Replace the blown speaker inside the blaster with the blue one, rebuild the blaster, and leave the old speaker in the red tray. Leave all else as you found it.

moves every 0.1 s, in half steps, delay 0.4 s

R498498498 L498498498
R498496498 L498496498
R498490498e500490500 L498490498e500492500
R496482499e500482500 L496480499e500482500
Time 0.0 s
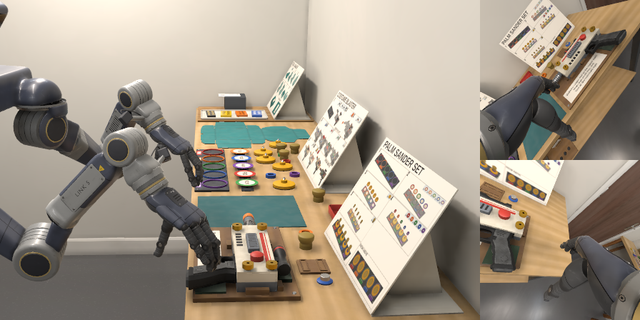C516 R476624518500600500594500466096t515488623i521606624m504606625r487607622l472604602e401629534 L460619623500600500406500534096t515512623i521394624m504394625r487393622l472396602e407623678

R496472499e498472500 L496472499e500474498
R496464499e500464500 L496464500e500466498
R498456500e502458500 L498456498e502458500
R498450500e504454500 L498448498e506450503
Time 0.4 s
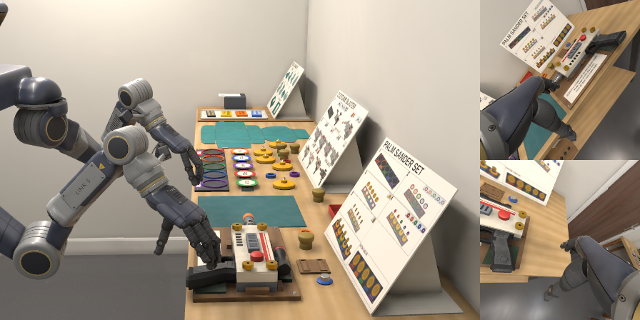C516 R476621518500600500594500466096t515488623i521606624m504606625r487607622l472604602e401627534 L460616622499600499406500534096t515512623i521394624m504394625r487393622l472396602e407620678

R498448498e506452499 L498448498e506450503
R498454498e502456500 L498454500e504456500
R498458498e500460500 L498458498e500460498
R496460499e500460500 L496458499e500460498
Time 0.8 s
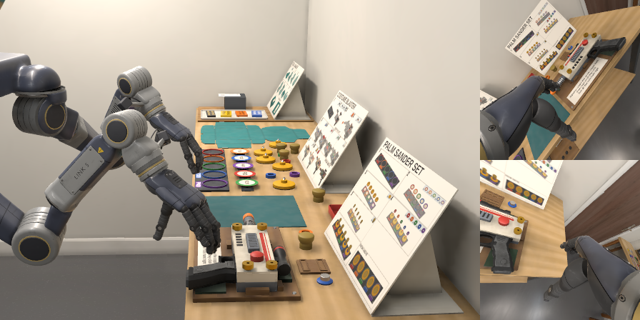C516 R476612518500600500594500466096t515488623i521606624m504606625r487607622l472604602e401618534 L460607622500600499406500534096t515512623i521394624m504394625r487393622l472396602e408611678

R496458499e500460500 L496458499e500460500
R498456498e502458500 L496456499e502458500
R498458498e500458500 L498458498e500460500
R498458498e500458500 L498458500e500460500
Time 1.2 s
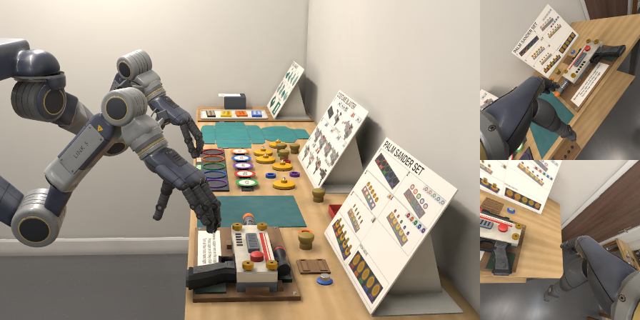C516 R476603518500600500594500466096t515488623i521606624m504606625r487607622l472604602e402609534 L460597622500600499406500534096t515512623i521394624m504394625r487393622l472396602e408602678

R496458499e500460500 L498458500e500460500
R496460499e500460498 L496460499e500462498
R498458498e500460498 L496458499e500460498
R498456498e502456500 L498456498e502458500
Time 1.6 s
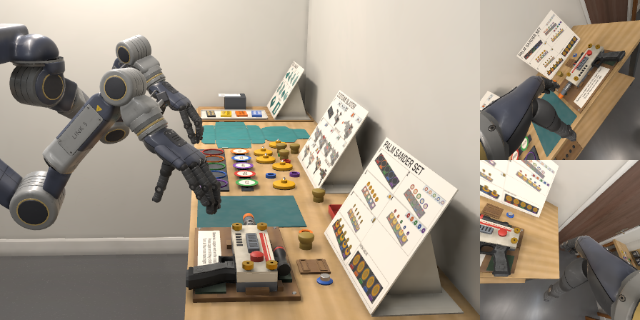C516 R476592518500600500594500466096t515488623i521606624m504606625r487607622l472604602e402600534 L460587623500600499406500534096t515512623i521394624m504394625r487393622l472396602e408593678

R496458500e500458500 L498458498e502458500
R496460500e500460500 L496458499e500460500
R498458498e500458500 L496456499e502460500
R498458498e500458500 L498456498e502458500
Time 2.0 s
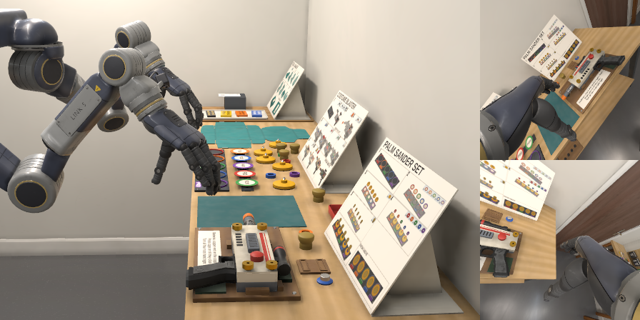C516 R476583518500600500594500466096t515488623i521606624m504606625r487607622l472604602e402591534 L460578623500600499406500534096t515512623i521394624m504394625r487393622l472396602e408584678

R496458499e500458500 L498460498e500460500
R496458499e500458500 L496458499e500460500
R498458498e500458500 L496458499e500460500
R498458498e500458500 L498456498e502458500
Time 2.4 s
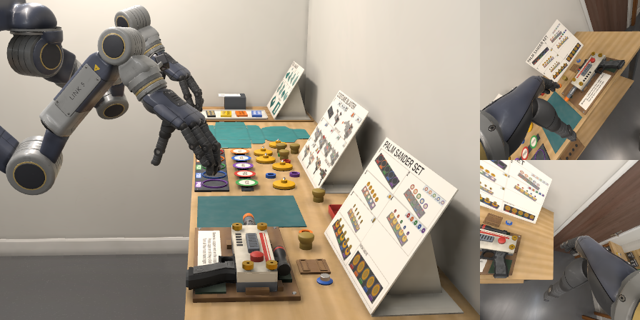C516 R476574518500600500594500466096t515488623i521606624m504606625r487607622l472604602e402582534 L460569622500600499406500534096t515512623i521394624m504394625r487393622l472396602e408574678

R496458499e500458500 L498456498e502458500
R496458499e500458500 L496458499e500460498
R496462499e498462498 L496464499e496466499
R498470498e496466499 L496470499e494472497
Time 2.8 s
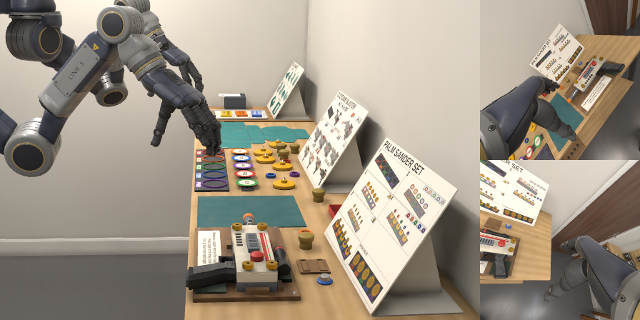C516 R476565518500600500594500466096t515488623i521606624m504606625r487607622l472604602e402573534 L460560623500600499406500534096t515512623i521394624m504394625r487393622l472396602e408565678

R498480498e496478500 L496478499e496480497
R496490499
L498496498
hold
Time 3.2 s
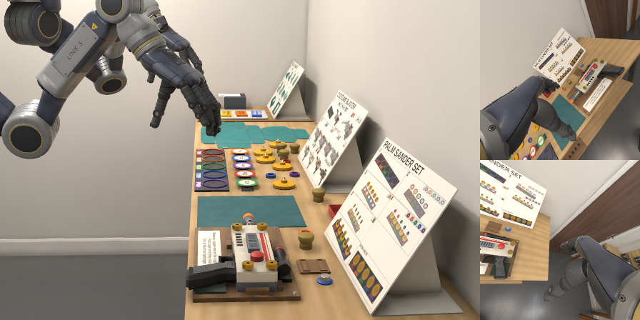C516 R476558518500600500594500466096t515488623i521606624m504606625r487607622l472604602e401564534 L460553623499600499406500534096t515512623i521394624m504394625r487393622l472396602e407558678

hold
hold
R496498499
Lt507496501i500497499m500499500
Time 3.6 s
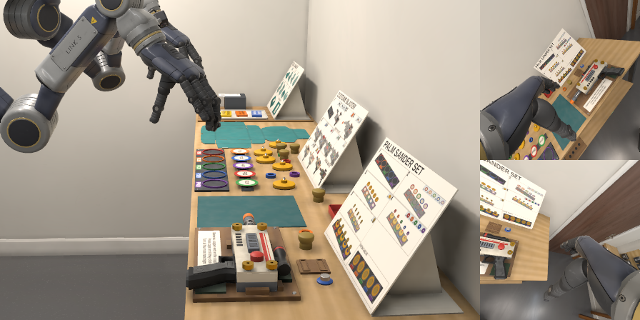C516 R476557518500600500594500466096t515488623i521606624m504606625r487607622l472604602e401563534 L460552623499600499406500534096t515512623i521394624m504394625r487393622l472396602e407556678

Lt537473501i501491496m500491499r500496499
Lt558443487i503475486m500478495r498487495l497496497
Lt552417467i505469479m500461482r496472485l494491493
Lt512411453i505469475m500464479r496469480l490484486
Lt487436463i503483483m500480487r497478484l491484485
Li501497496m501493494r499491492l494492492
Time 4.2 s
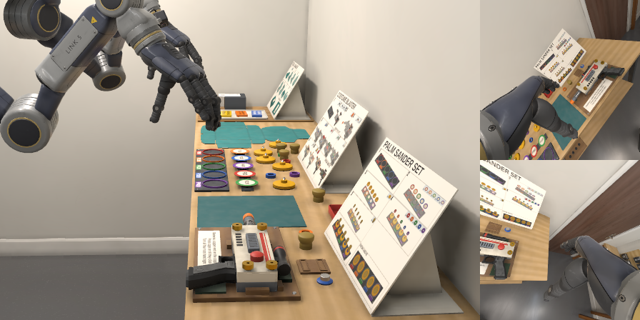C516 R476557518500600500594500466096t515488623i521606624m504606625r487607622l472604602e401563534 L460552623500600499406500534096t537500625i521390622m504389625r487391621l472396602e407556678

Lt489490495i499504504m500501500l497497497
Lt494506505i493525519m500525515r500510508l499501500
Lt492521511i491557526m499572515r502552520l502523512
Lt482535511i493577518m501599481r505591498l510563506
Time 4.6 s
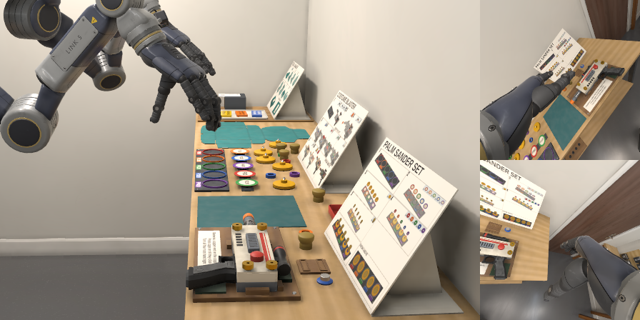C516 R476557518500600500594500466096t515488623i521606624m504606625r487607622l472604602e401563534 L460552623500600499406500534032t564401577i526359600m504350606r483358601l462381591e407556678

Lt471544501i497561506m502578455r507587459l515576477
Lt472537494m502536454r506551450l512553456
Li501517496m501507478r502513467
Lt490511496i500507498m501501494l503501483
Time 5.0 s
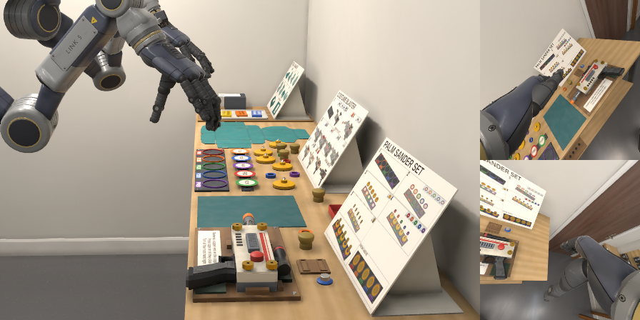C516 R476557518500600500594500466096t515488623i521606624m504606625r487607622l472604602e401563534 L460552623500600499406500534000t551417587i517413628m504420621r484409620l465408605e407556678

Lt496503498i500506498r500500494l501500495
Lt497502499m500500499
Ri501500500r500489501l500498501
Ri502500500m501500500r500458494l502476507 Lt499501499
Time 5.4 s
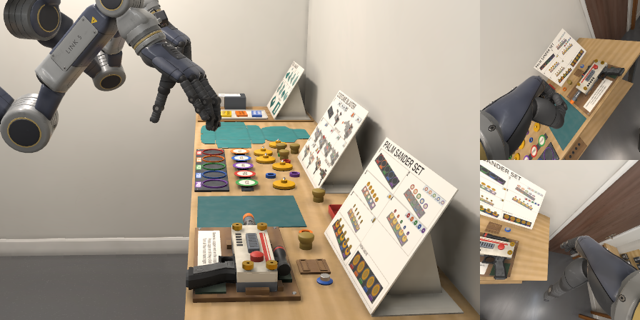C516 R476557518500600500594500466096t515488623i521606624m504606625r487607622l472604602e401563534 L460552623500600499406500534000t525453582i517448626m506456575r490460571l477461562e407556678

Rm502500500r502436467l506446496
Ri502500500m502500500r503447447l507438468
Rr502475452l504461454
Rl501488464
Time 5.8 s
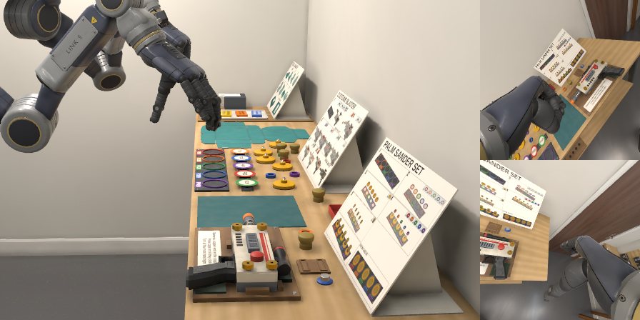C516 R476557518500600500594500466096t515488623i522605624m504606625r487601622l472603603e401563534 L460552623500600499406500534000t521455581i517452624m506456574r490460566l478461559e407556678

Rl501500483
Rl501500495
Rr500500499l501499497
Rl500500498 L496504500
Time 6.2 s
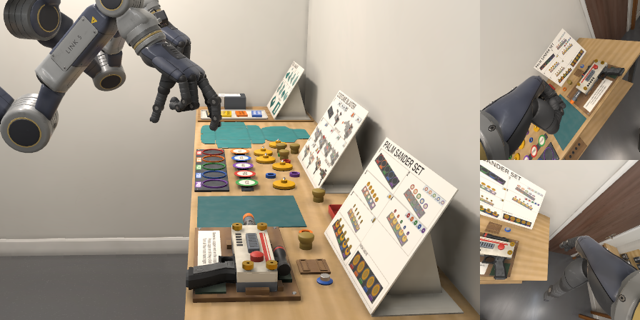C516 R476557518500600500594500466096t515488623i524605624m506606625r490540568l478539566e401563534 L460552623500600499406500534000t521456580i517452624m506456574r490460566l478461559e407556678

L495510507502502502500
L491516511502502504500e481502506
L488524516503502506500e473504509
L486532520503502508500e465508508
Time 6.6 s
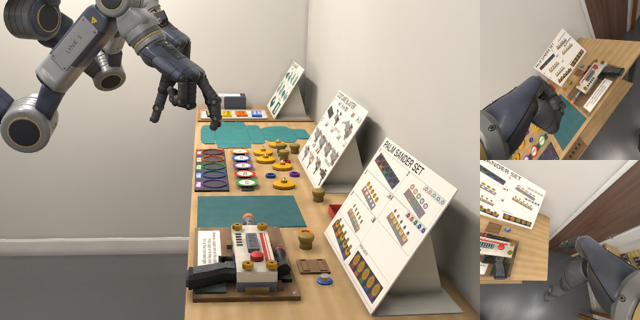C516 R476557518500600500594500466096t515488623i524605624m506606625r490540567l479539561e401563534 L460552623500600499406500534000t521456580i517452624m506456574r490460566l478461559e407557678

L485538522501504510500e459510507
L481544525501504510500e451512508
L475550527501506510500e444516507
L471556526500506512500e440518501
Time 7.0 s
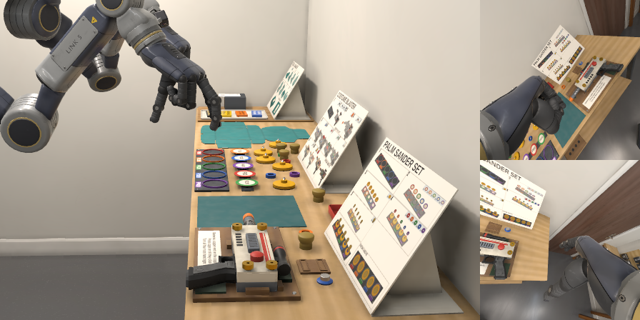C516 R476557518500600500594500466096t515488623i524605624m506606625r490540566l478539560e401563534 L458558626495600502407495535000t521456580i517452624m506456574r490460566l478461559e401558680

L467560524498506512500e435518498
L462562521495508511500e429518495
L458564517493508511500e426518489
L455564512489508509500e425520481
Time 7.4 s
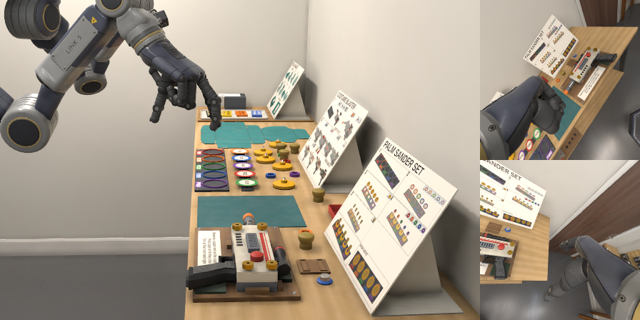C516 R476557518500600500594500466096t515488623i524605624m506606625r490540566l478539560e401563534 L454570632487599502409487539000t521456580i517452624m506456574r490460566l478461559e388562681

L454564506487508506500e424522473
L455564498484508504500e425522467
L456560489482508502500e428520459
L459556481482508498500e432520452
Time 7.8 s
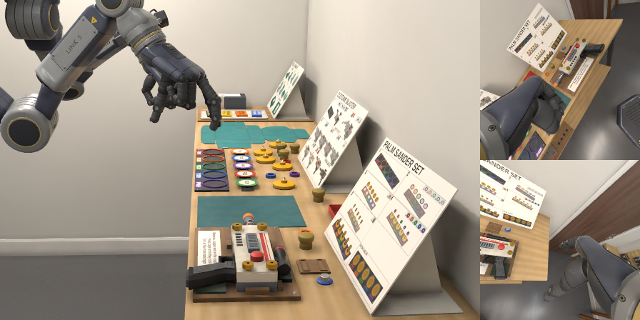C516 R476557518500600500594500466096t515488623i524605624m506606625r490540566l478539560e401563534 L446582636479598499412482544000t521456580i517452624m506456574r490460566l478461559e372566678

L464552472481506492500e437522447
L471544465478506489500e444522442
L479536460478504487500e452522437
L488530455480502482500e459522433
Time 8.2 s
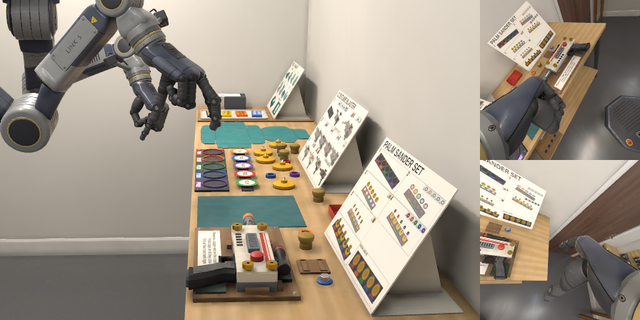C516 R476557518500600500594500466096t515488623i524605624m506606625r490540566l478539560e401563534 L437596635476596488416486552000t521456580i517452624m506456574r490460566l478461559e355571669

L498524454481502478500e467522432
L508516455483500476500e477520432
L517510456485498474500e484520434
L523504461488496471500e490520435
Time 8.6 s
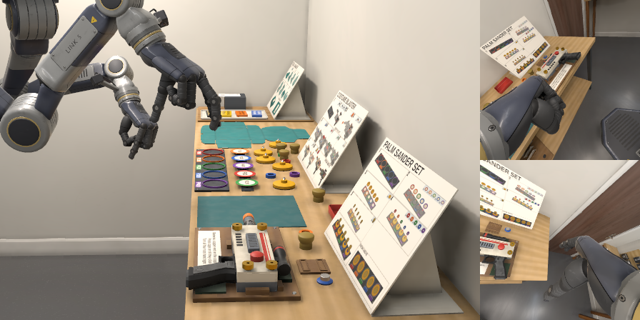C516 R476557518500600500594500466096t515488623i524605624m506606625r490540566l478539560e401563534 L432606627484595473417502556000t521456580i517452624m506456574r490460566l478461559e344576655

L528496464490496471500e496518438
L534490468492496471500e505516441
L537486473494494470500e509516446
L538484481497492472500e510514452
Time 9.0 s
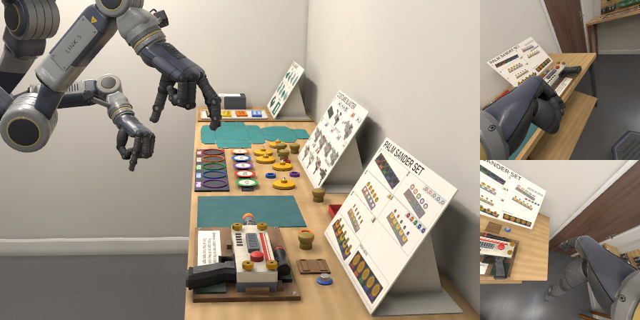C516 R476557518500600500594500466096t515488623i524605624m506606625r490540566l478539560e401563534 L436610616502592462419525554000t521456580i517452624m506456574r490460566l478461559e339580640

L538484485499492474500e513512458
L537482489499494476500e516512464
L533480494501494478500e516512470
L532480496501492480500e515510474
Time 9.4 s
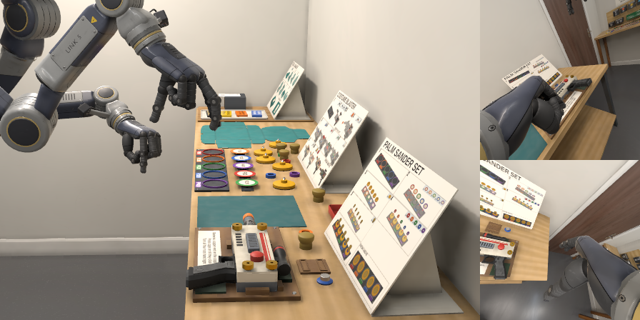C516 R476557518500600500594500466096t515488623i524605624m506606625r490540566l478539560e401563534 L445607610524587458425544549000t521456580i517452624m506456574r490460566l478461559e341583628

L528482499502494482500e515508478
L522484499502494486500e514506482
L516486500502496488500e510504487
L512490500503496490500e509504491
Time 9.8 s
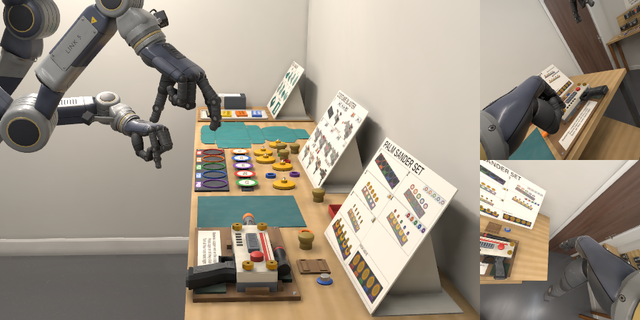C516 R476557518500600500594500466096t515488623i524605624m506606625r490540566l478539560e401563534 L454603608541582460432557545000t521456580i517452624m506456574r490460566l478461559e344585621

L508494501e507502495
hold
L498498500
hold
